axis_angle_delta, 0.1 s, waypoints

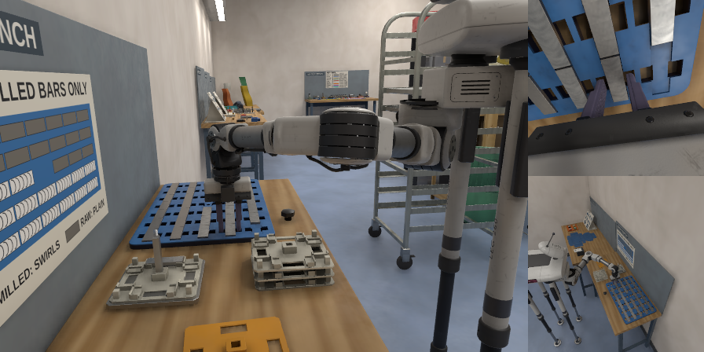R 707 61 27, 0 0 -100, -96 -26 0, 32. Base. Camera 462 926 377, 17 -95 -24, -99 -17 -3

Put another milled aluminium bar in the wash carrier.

position: 0.1 -0.1 -0.5; rotation: -0.56 -0.82 -0.07 0.1
base: -0.1 0.0 0.0
